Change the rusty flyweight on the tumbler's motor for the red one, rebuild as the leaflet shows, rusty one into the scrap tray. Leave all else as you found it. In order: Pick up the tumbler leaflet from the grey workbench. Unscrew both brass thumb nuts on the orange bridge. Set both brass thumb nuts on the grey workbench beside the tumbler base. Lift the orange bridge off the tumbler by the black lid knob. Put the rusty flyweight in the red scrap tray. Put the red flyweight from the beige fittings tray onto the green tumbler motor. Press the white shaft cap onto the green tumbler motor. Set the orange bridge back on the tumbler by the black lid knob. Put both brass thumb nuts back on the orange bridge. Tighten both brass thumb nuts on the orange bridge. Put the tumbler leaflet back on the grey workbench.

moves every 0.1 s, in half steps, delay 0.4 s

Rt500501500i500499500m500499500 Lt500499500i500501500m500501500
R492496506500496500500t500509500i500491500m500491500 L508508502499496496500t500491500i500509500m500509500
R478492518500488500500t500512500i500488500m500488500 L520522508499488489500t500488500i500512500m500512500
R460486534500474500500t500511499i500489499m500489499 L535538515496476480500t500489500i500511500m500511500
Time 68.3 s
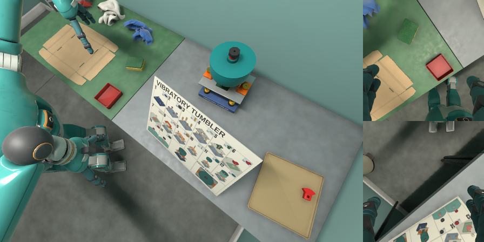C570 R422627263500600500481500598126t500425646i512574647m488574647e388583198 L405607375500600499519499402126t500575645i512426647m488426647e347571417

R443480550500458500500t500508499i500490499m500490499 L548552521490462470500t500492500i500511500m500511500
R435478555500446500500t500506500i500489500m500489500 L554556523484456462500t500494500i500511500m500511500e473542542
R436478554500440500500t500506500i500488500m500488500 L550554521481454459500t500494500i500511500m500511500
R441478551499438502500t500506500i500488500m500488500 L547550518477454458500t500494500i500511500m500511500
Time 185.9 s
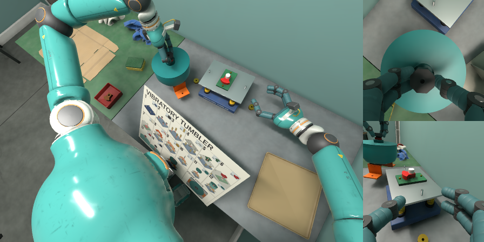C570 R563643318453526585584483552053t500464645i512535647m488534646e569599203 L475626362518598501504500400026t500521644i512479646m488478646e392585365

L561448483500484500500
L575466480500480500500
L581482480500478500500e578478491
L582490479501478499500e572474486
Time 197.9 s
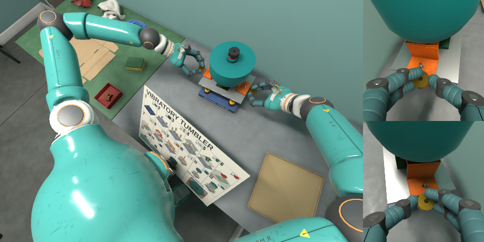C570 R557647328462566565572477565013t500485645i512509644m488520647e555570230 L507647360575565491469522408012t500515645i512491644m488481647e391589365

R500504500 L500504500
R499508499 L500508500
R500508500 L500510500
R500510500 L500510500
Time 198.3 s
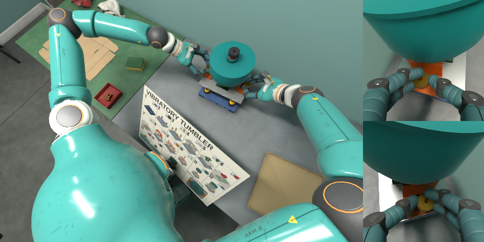C570 R553646335462566565572477565013t500485645i512509644m488520647e553570236 L514646359575565491469523408011t500515645i512492644m488481647e397590367

R500510500 L500510500
R500510500t500508497m500486495 L500510500
R500508500 L500508500
hold
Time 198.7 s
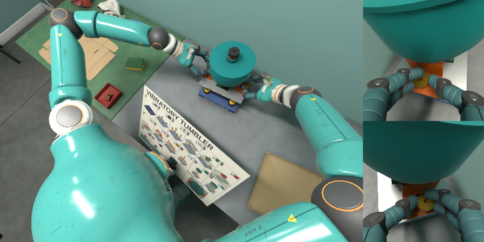C570 R553647335462566565572477565013t500485645i512509644m488520647e553571236 L514648359575565491469523408011t500515645i512492644m488481647e398590367

hold
hold
Lt500493498m500514495
hold
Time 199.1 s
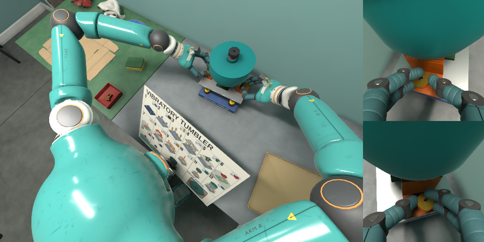C570 R552649335462566565572476565013t500484645i512509644m488519647e553572236 L514650359575565491469523408011t500515645i512492644m488481647e398591367

L500502500
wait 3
Le497512503
Re500500500 Le497522503
Le496526501
Le494526503
Le499526501
Le499522501
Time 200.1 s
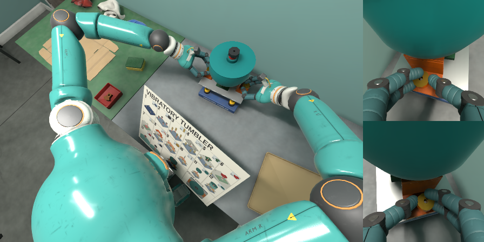C570 R552649335462566565572476565013t500484645i512509644m488519647e554572236 L514650359575565491469523408011t500515645i512492644m488481647e398592367

hold
Lm500511496
Lt500494498
hold
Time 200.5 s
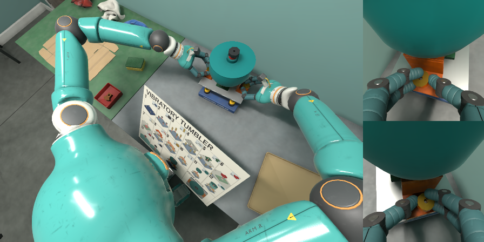C570 R552649334462566565572477565013t500485645i512509644m488520647e554573236 L514650359575565491469523408011t500515645i512492644m488482647e397597368

hold
Rt500505498m500491497 L504498499t500496499m500508498
R501498499t500501500m500498500 L504496499t500499500m500502500
R507488487t500499500i500501500m500501500 L499490499t500501500i500499500m500499500
R516474476501498496500t500498500i500503500m500502500 L492486500t500502500i500497500m500498500
R519458473510488479500t500497499i500504500m500503499 L484480501497498500500t500503499i500496500m500497499
R520444478519478459500t500492500i500510501m500506500 L477478502494494500500t500506500i500492501m500495500
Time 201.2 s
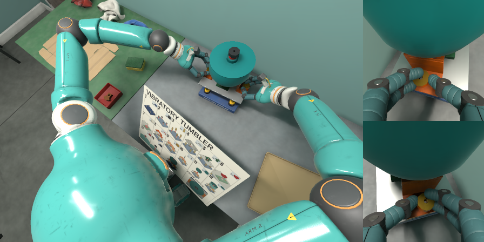C570 R552649335462566565572476565013t500484645i512509644m488520647e553572236 L514650359575565491469523408011t500515645i512492644m488482646e396598368

R523430481524470447500i500511502m500503500 L477482505487482501500t500508500i500489502m500495500
R529418481522468442500i500509502 L482488504480472500500i500489502m500497500
R531410481521468441500t500498500i500506501e490454452 L486492505477468500500
R533408482518468441500t500499500i500503501e492464449 L487496507476466501500i500495501
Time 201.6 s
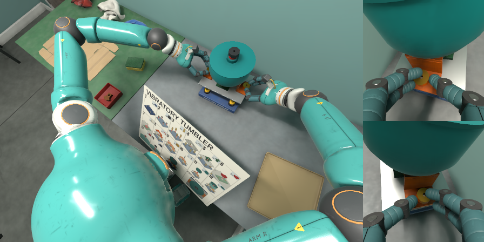C570 R555644331464566566568470567018t500482645i512512644m488522647e554568231 L512647359575565491470522407015t500517645i512490644m488480647e394597367

R533410482515468441500e497474448 L489498505475466500500t500501500
R531412481514468439500e499480450 L490498507475466497500
R530414482511468439500i500501500e501488452 L491498508476466495500
R529418484510468438500e502494459 L493500507476466495500
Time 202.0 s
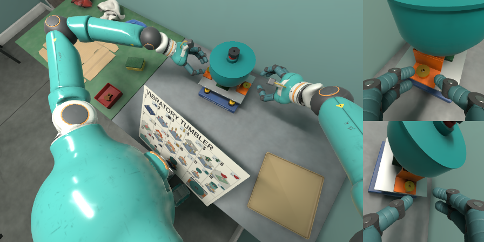C570 R561627327477567570532437571031t500475645i512522646m488525647e552558221 L508644360577564496487510401031t500525645i512478646m488476646e390594366

R530422485507470438500e502496465 L493500507473466495500
R527424485505470436500e502496470 L493500507475466494500
R526432486503470436500 L493502507475466494500
R523438486500468436500 L494502508473468492500
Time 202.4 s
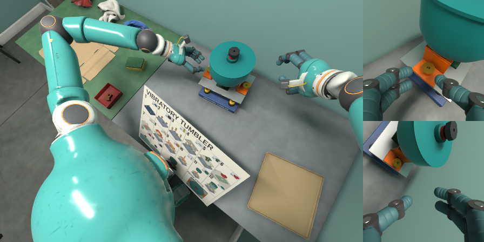C570 R568608323490567573483426565033t500475645i512524647m488525647e552554210 L506644362578563504512492401033t500526645i512476646m488476646e387593365

R521442488497470439500e496496484 L494502508475468491500
R521448488495472438500e499498487 L494502508475468491500
R520456489493472438500e500500489 L496502507475468491500
R514456489491470436500e500500489 L496502507475468488500
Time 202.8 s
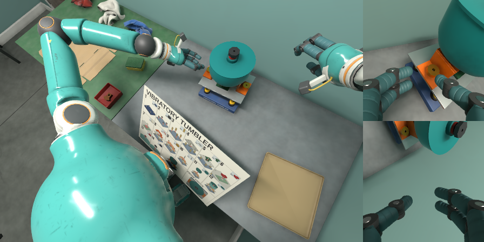C570 R575592319505566575438443554033t500475645i512525647m488525647e552552203 L504644363578561512535473410033t500526645i512476646m488476646e386594364

R513470490487472438500e500500492 L494506506475468488500
R510474493487472438500e502502493 L496504507475468488500
R507484493486474439500e503504492 L497500508475470488500
R507496493483474439500e507510493 L496504507473470487500
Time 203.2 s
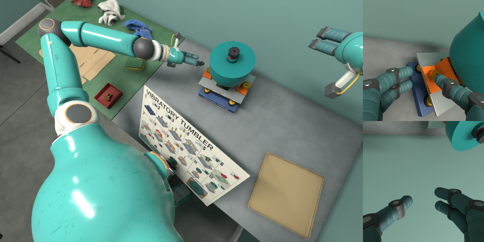C570 R579580316518563575409482537033t500475645i512525647m488525647e551551200 L503644365579559519552454428033t500526645i512476646m488476646e384595364

R501500496480474439500e503504494 L498502507475470485500
R499514496477476439500 L498504507475470485500
R494528497474478439500e506508500 L497506508473470484500
R490540498473478440500 L498504507475470483500
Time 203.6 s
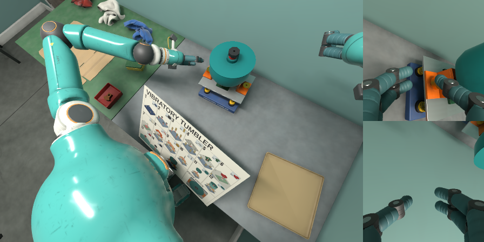C570 R582575314532559574406529517033t500475645i512525647m488525647e552552198 L502645367578556527561438451033t500526645i512476646m488476646e384598364

R486560503471478441500 L501504507475470483500
R480578505473480443500 L501506507476472481500
R472602508477486456500 L503508506476472481500
R467616509484492471500e512520538 L507508507476472481500
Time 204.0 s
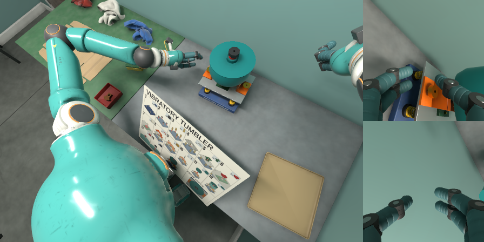C570 R582577313545554571428569492033t500475645i512525647m488525647e553553198 L501645369578553534561424479033t500526645i512476646m488476646e384601365

R467620512492496486500e515528544 L513508504478474483500
R467620512e519540548 L517508503482478484500
R466620514e520550556 L523512503490488490500
R464618515e519556560 L524512505
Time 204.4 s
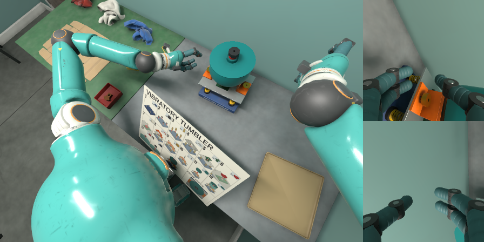C570 R578594314555548568463587468033t500475645i512525647m488525647e555556201 L502647370576549542552415506033t500526645i512476646m488476646e386607365

R466620516e514560564 L521510505
R469616519e510566565 L517508500
R478594524e506560558 L508504500500500500500
R488574528e499554551
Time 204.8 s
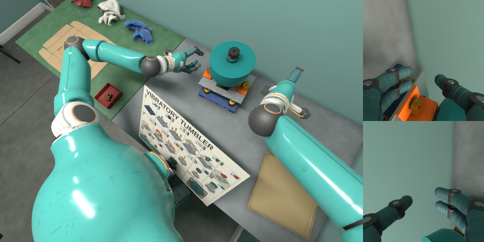C570 R571619317557547567470588464033t500475645i512525647m488525647e558564212 L505649371575547547540412524033t500526645i512476646m488476646e390616366

R497542531e495534538
R504526527e497518523
R505506517
hold
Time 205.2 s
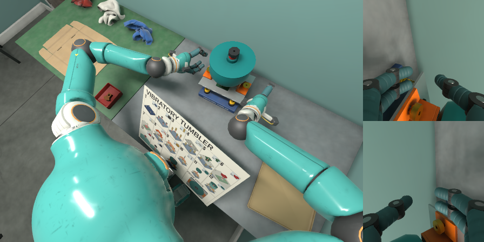C570 R564644321557547567470588464033t500475645i512525647m488525647e560578225 L509651372575547547540412525033t500526645i512476646m488476646e394619367

hold
R500498500
R501498504t500504500i500496500m500495500 Lt500496500i500504500m500504500
R508496517t500505500i500495500 L501498496t500495500m500505500
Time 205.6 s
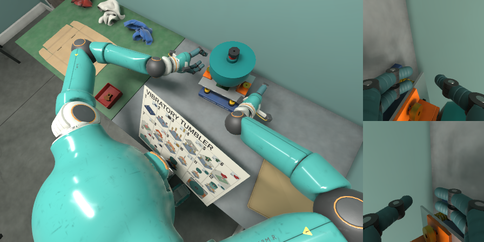C570 R564650327557547567470588464033t500475645i512525647m488525647e560583232 L509651372575547547540412525033t500526645i512476646m488476646e394619367

R516492531i500495500m500495500 L502494493t500495500i500505500
R525486546500498500500t500505500i500495500m500495500 L503490492t500495500i500505500m500505500
R527484557t500505500i500495500m500495500e485498528 L503488489t500495500i500504500m500505500
R516488554t500504499i500497499m500496499e482498531 L507492482t500499500i500501500m500501500
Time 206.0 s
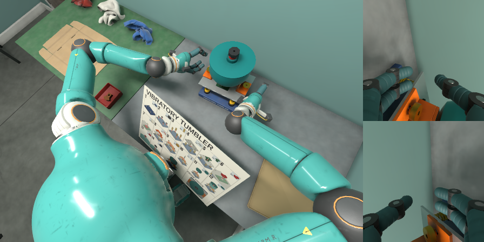C570 R565650327557547567470588464031t500476645i512524647m488524647e560583232 L509650372575547547540412525031t500525645i512477646m488476646e393619367

R499492545t500516493i500487495m500487495e481498532 L512496475t500490497i500507498m500507498
R485498534t500505499i500496499m500496499 L516498471t500499500i500502500m500502500
R474502522t500511496i500491497m500491497 L519502473499500501500t500492497i500506498m500507498e532514502
R469496499t500492504i500505503m500506503 L530496493t500503501i500499501m500499501e532506502
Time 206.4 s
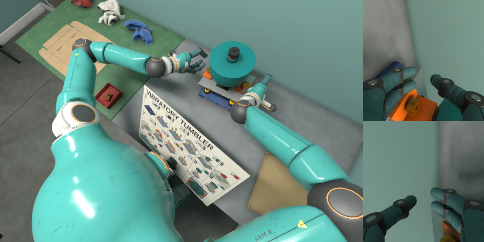C570 R569647336557547568470588464019t500482645i512518647m488518647e558583236 L509648370575547547540412525019t500518645i512482646m488482646e395619367

R456498484m500507503 L542498506m500499501e535510502
R450498471501500504500m500509503 L548498512e538512502
R447498468m500507502 L551500512t500502501
R450498471 L552500514
